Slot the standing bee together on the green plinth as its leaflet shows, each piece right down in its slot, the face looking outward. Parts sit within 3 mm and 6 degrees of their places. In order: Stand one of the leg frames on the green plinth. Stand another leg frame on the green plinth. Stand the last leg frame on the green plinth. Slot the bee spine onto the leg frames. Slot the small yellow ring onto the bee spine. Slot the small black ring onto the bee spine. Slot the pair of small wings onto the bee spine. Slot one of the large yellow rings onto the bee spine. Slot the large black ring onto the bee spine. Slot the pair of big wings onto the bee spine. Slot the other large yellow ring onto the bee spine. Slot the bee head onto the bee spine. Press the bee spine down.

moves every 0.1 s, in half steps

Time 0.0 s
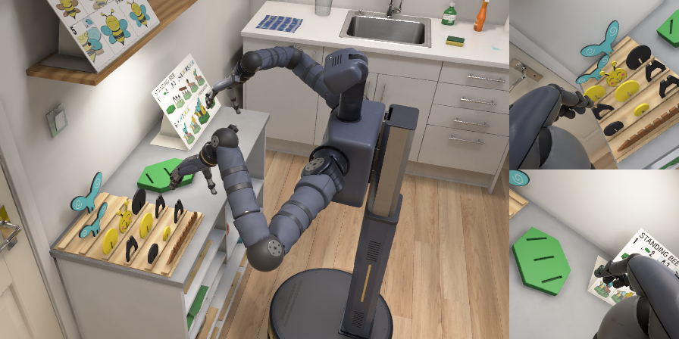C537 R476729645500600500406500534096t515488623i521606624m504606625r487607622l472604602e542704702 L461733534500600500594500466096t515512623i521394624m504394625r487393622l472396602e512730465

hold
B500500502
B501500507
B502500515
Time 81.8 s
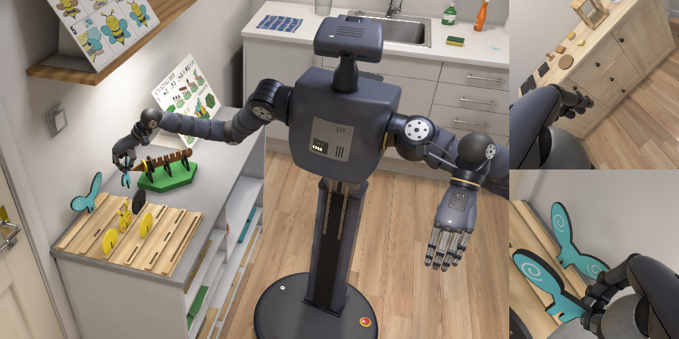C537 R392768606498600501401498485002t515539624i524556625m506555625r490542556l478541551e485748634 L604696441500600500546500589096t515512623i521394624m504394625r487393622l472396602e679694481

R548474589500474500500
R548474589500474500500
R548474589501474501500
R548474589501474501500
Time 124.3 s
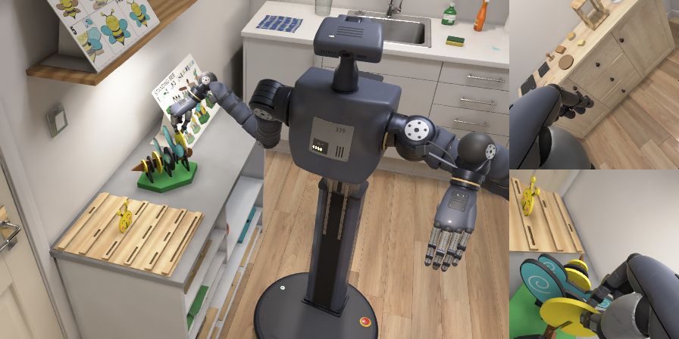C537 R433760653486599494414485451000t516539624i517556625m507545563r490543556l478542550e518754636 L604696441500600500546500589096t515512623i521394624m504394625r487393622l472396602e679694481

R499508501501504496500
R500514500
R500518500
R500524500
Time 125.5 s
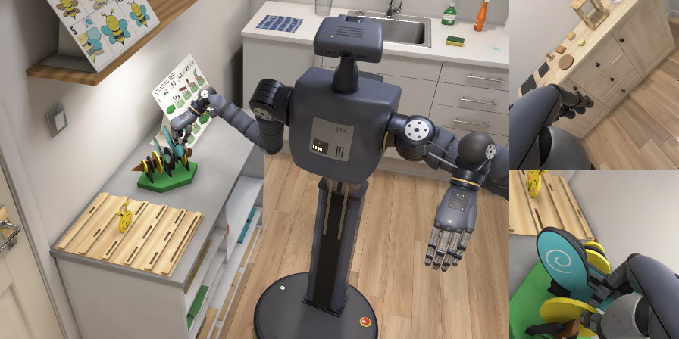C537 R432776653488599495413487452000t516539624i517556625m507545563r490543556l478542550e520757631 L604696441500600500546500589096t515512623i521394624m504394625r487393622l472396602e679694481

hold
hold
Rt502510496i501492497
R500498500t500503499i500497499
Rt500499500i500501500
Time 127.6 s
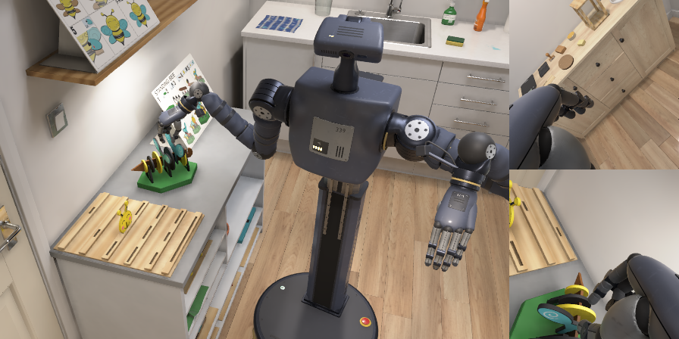C537 R423758632486599503406487470011t515528625i515565625m507543572r490541564l478540558e513760625 L604696440500600500546500589096t515512623i521394624m504394625r487393622l472396602e679694481

R456520401507526504500m500500502r500500502l500500502e476532433
R455520399506526506500r500500501l501500501
R453518401506526506500l501499501
R453518401507526504500
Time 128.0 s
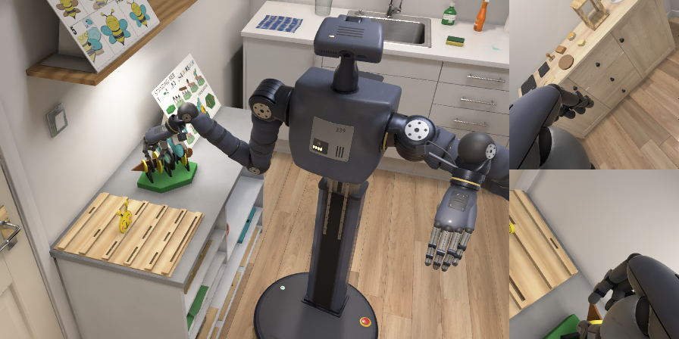C537 R413763610484598510402485488011t515528625i515565625m507543574r490540566l479540559e507767610 L604696441500600500546500589096t515512623i521394624m504394625r487393622l472396602e679694481

R453520401506526503500
R455520402506526503500
R455518402507526504500e460500449
R453518401507526504500e451492479
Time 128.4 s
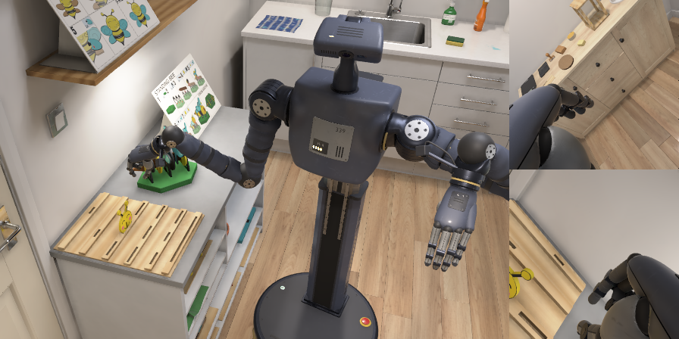C537 R403767588485597517402483507011t515528625i515565625m507543574r490540566l479539560e499768595 L604696440500600500546500589096t515512623i521394624m504394625r487393622l472396602e679694481

R454520404507526504500e447490463
R455526408507524504500e456490433
R459532415506522503500e467490427
R477542445503514503500
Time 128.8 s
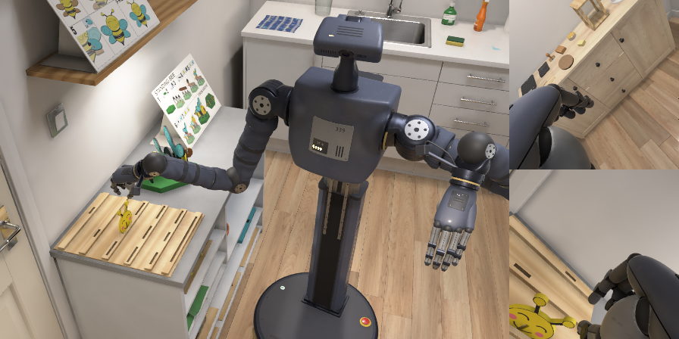C537 R395772571486596524405480522011t515528625i515565625m507543574r490540566l479539560e489766583 L604696441500600500546500589096t515512623i521394624m504394625r487393622l472396602e679694482

R494546480
R500530500
R502510504
hold
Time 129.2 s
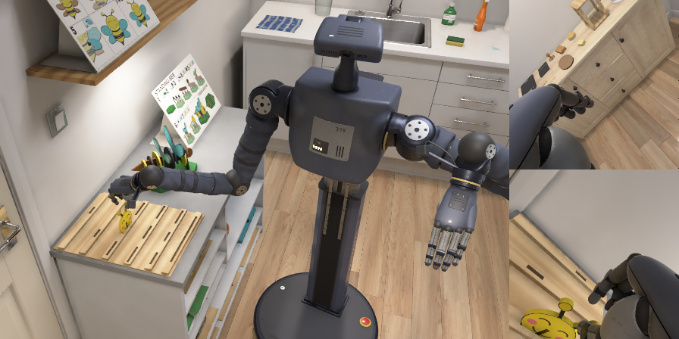C537 R393779566486596526406479526011t515528625i515565625m507543574r490540566l479539560e490766582 L604696441500600500546500589096t515512623i521394624m504394625r487393622l472396602e679694481

hold
R499522499t500503500i500498500
R497544500499502499500t500505499i500497499
R499548501t500502500i500498500e503502517
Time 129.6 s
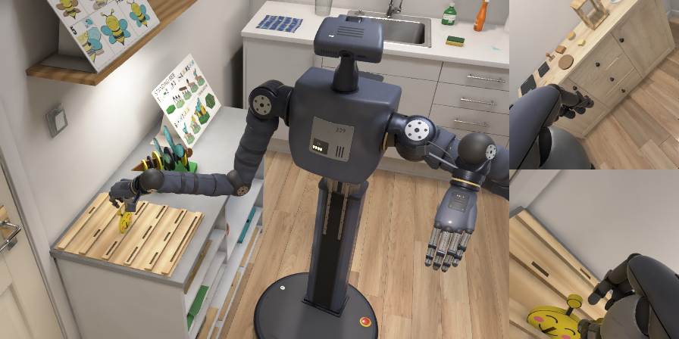C537 R393784566486596526406480527008t515530624i515564625m507543574r490540566l479539560e491767582 L604696440500600500546500589096t515512623i521394624m504394625r487393622l472396602e679694481

R499540501t500504499i500497499e502502521
R499526501t500502500i500499500
R501512499t500504500i500497500
Ri500498501
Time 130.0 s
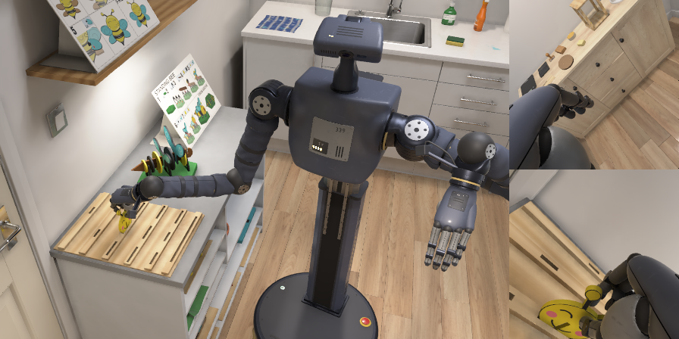C537 R392790566487596525406480527004t515534624i515562625m507543574r490540566l479539560e491767584 L604696441500600500546500589096t515512623i521394624m504394625r487393622l472396602e679694481

Rt500503501i500497501
Rt500504500i500496500
Rt500505500i501495500
Rt500505500i501494500
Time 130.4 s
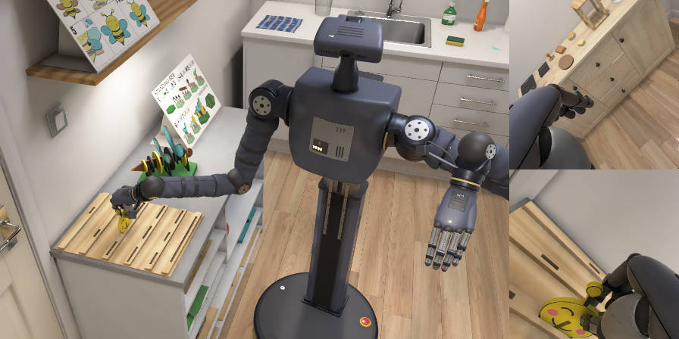C537 R392790566487596525406480527000t515538625i516558626m507543574r490540566l479539560e492767584 L604696441500600500546500589096t515512623i521394624m504394625r487393622l472396602e679694481

Rt500502499i500498499
Rt501506497i501493497m500500499r500500499l500500499
Rt501511495i502489495m500500497r500500497l500500497
R499500501t501513495i502488495l501500497
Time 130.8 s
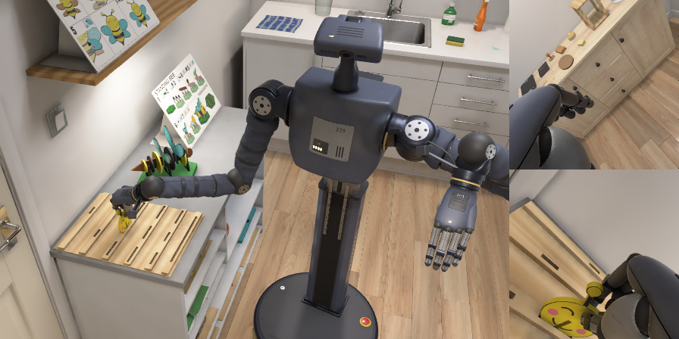C537 R393790566487596525406480527000t515539624i516556625m507543573r490540565l479539558e492767584 L604696440500600500546500589096t515512623i521394624m504394625r487393622l472396602e679694481

Rt501512496i502489496m500500497r500500497
R500494500m500500497r500500497l501501498
R500474500m500500497r500500497l500500498
R502450504m500500497r500500497l500500498
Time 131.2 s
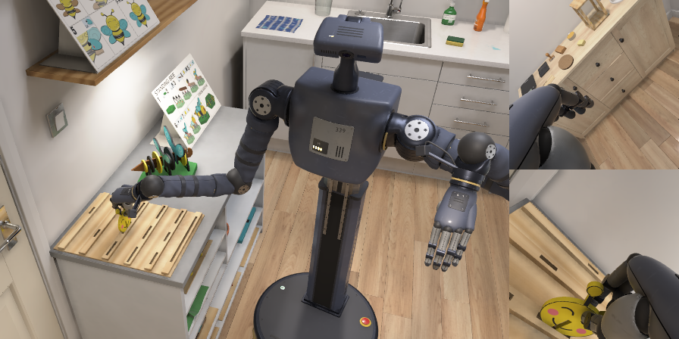C537 R392787566487596525406480527000t515540624i516556625m507543569r490540561l479540555e491767584 L604696441500600500546500589096t515512623i521394624m504394625r487393622l472396602e679694481

R506428514500496500500m500500497r500500497l500500498
R513414527501492499500
R524416545501490499500m500500497r500501498l500501498
R533430561499486499500
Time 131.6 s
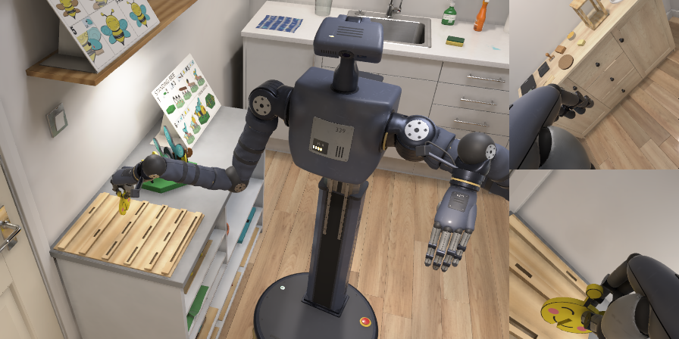C537 R395770572486596525405480522000t515540624i516556625m507544566r491540558l479540553e489766587 L604696440500600500546500589096t515512623i521394624m504394625r487393622l472396602e679694481

R540446577499482499500e520502569
R543456585500478500500t502511496m500501498r499501499l500501499e529500580
R545462586501478499500e537496577
R545466586500478497500e540494571
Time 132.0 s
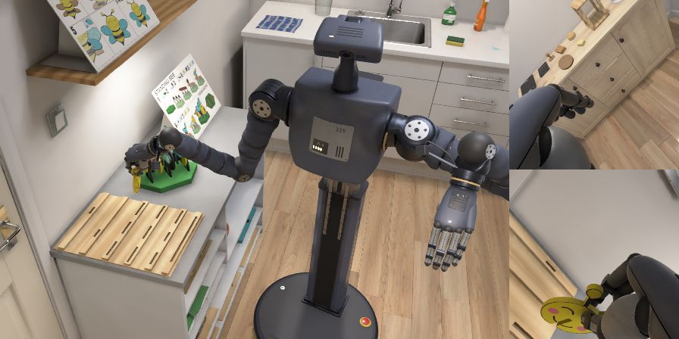C537 R404760589482596522402480507000t515539624i516556625m507545563r490541557l478541551e495766603 L604696441500600500546500589096t515512623i521394624m504394625r487393622l472396602e679694481

R545466586499478499500r500501499l500501499e540490568
R545466586499480499500
R545466586501480499500
R545466586501478499500
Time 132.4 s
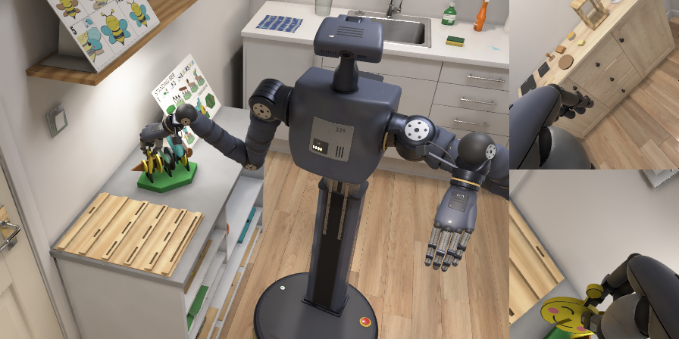C537 R414753608480596519402481491000t515539624i516556625m507545563r490542556l478542551e504763617 L604696441500600500546500589096t515512623i521394624m504394625r487393622l472396602e679694481

R545466586499478499500
R545466586499478499500
R545466586499478499500
R545466586499478499500
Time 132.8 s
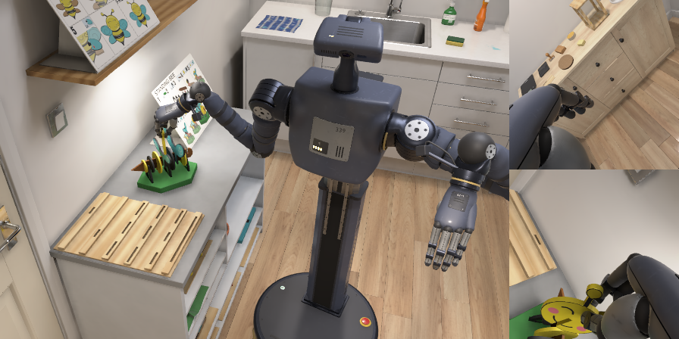C537 R424745627477596515405482475000t515539624i516556625m507545563r490542556l478542551e513758630 L604696441500600500546500589096t515512623i521394624m504394625r487393622l472396602e679694481

R545466586500478497500
R545468586500480497500
R543476585499480499500e525472535
R540490580499480499500e523478525
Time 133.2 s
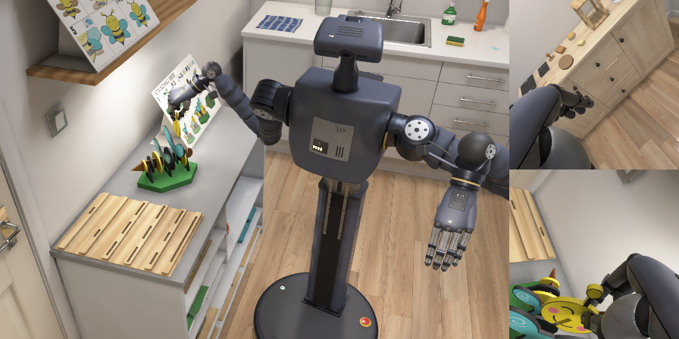C537 R433739646476597511410482460000t515539624i516556625m507545563r490542556l478542551e519751639 L604696441500600500546500589096t515512623i521394624m504394625r487393622l472396602e679694481

R531518560500484500500e526492508
R522544540501490499500e527506489
R510558521
R502558507500498500500
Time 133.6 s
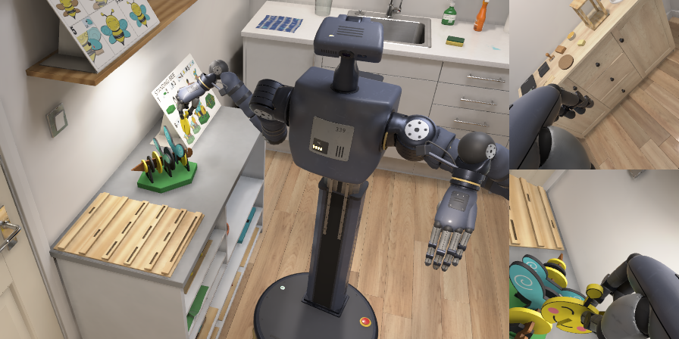C537 R438746655476597509414483453000t515539624i516556625m507545563r490542556l478542551e524751638 L604696441500600500546500589096t515512623i521394624m504394625r487393622l472396602e679694481

R500558500
R500556500
R500550500
R500542500
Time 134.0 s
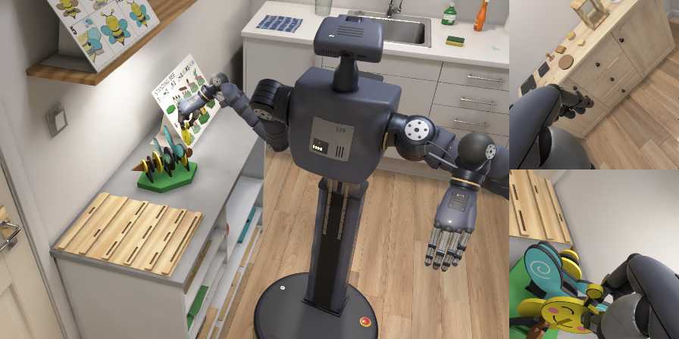C537 R438758656476597509414483452000t515539624i516556625m507545563r490542556l478542551e528755632 L604696441500600500546500589096t515512623i521394624m504394625r487393622l472396602e679694482

R501526499
hold
R500500500
hold
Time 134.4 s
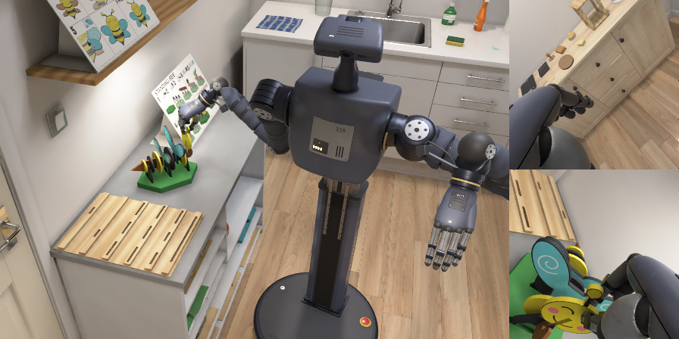C537 R438761655476597509414483452000t515539624i516556625m507545563r490542556l478542551e529756631 L604696441500600500546500589096t515512623i521394624m504394625r487393622l472396602e679694482

hold
hold
R499508501
R500516503503502500500
R500520503
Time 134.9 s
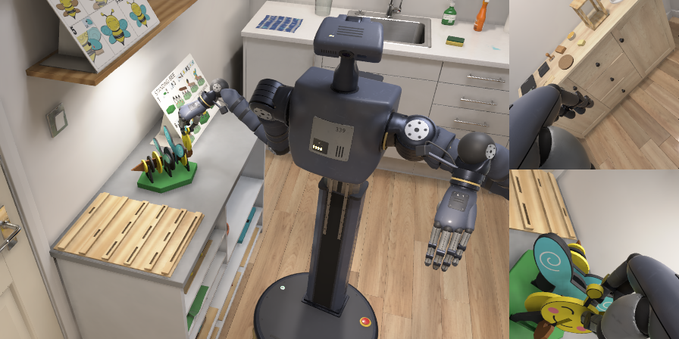C537 R438764656476597510413483453000t515539624i516556625m507545563r490542556l478542551e529757630 L604696441500600500546500589096t515512623i521394624m504394625r487393622l472396602e679694482

R500518500e498510487
R499522499
R499526499
R500528500
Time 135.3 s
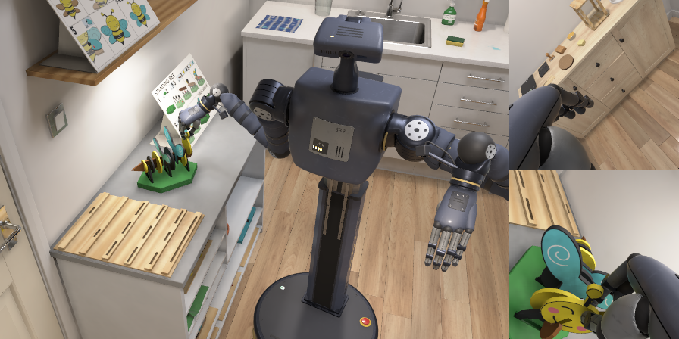C537 R438769656476596510413483453000t515539624i516556625m507545563r490542556l478542551e529758627 L604696440500600500546500589096t515512623i521394624m504394625r487393622l472396602e679694481

R501530501
R501530501
R500530500
R499530499
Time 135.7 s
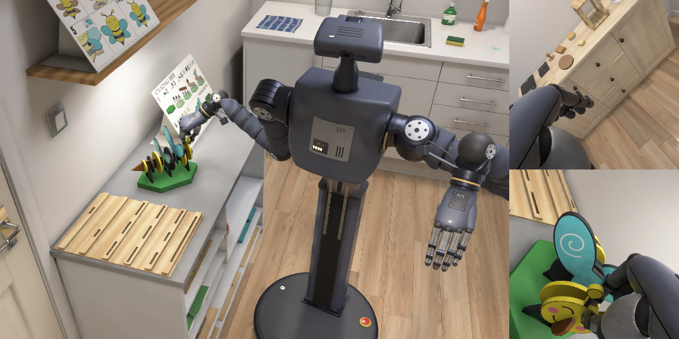C537 R438775656476596510413483453000t515539624i516556625m507545563r490542556l478542551e530760625 L604696441500600500546500589096t515512623i521394624m504394625r487393622l472396602e679694481

R500528500
R500516500
hold
R500504500
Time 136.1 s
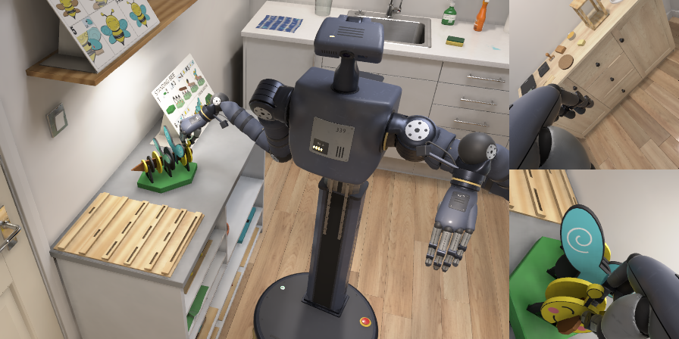C537 R438778656476596510413483453000t515540624i516556625m507545563r490542556l478542551e530760623 L604696440500600500546500589096t515512623i521394624m504394625r487393622l472396602e679694481

Rt503510497i502488496r500501500
hold
Rt502508498i501491497
Rt501503499i500497499
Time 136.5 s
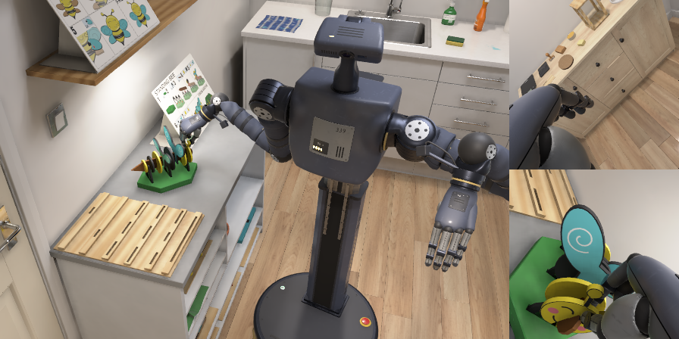C537 R438778656475596510413483453000t515540624i516556625m507545563r490543556l478542551e530760623 L604696440500600500546500589096t515512623i521394624m504394625r487393622l472396602e679694481

R500502500t500499500i500501500r500499500
Rt500498500i500502500
Rt500497500i500503500
Rt500497500
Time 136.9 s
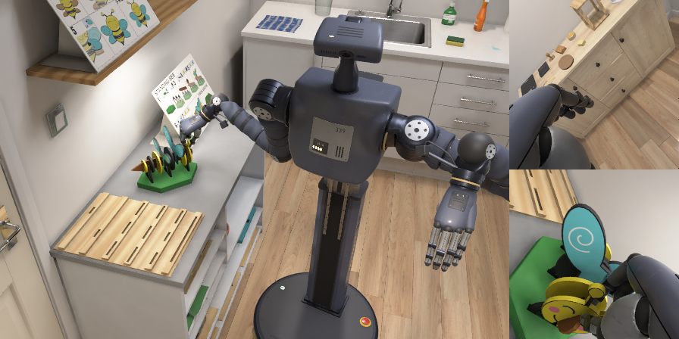C537 R438778656476596510413483453000t515537624i516559625m507545563r490542556l478542551e531760623 L604696441500600500546500589096t515512623i521394624m504394625r487393622l472396602e679694481

hold
Ri499502500
hold
R499498501
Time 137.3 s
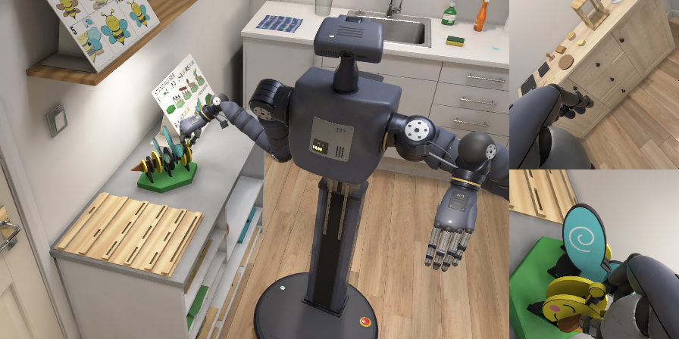C537 R438778656476596510413483453002t515535624i516561625m507545563r490542556l478542551e531760623 L604696441500600500546500589096t515512623i521394624m504394625r487393622l472396602e679694481

R501484501t500499500m500500502r500500501l500499501
R503466503m500499504r500499504l500498503
R509442505t500498500m500500504r500499503l500499503e496488518
R519426509t500495500i499503500m500498505r500499506l501499505e499484527
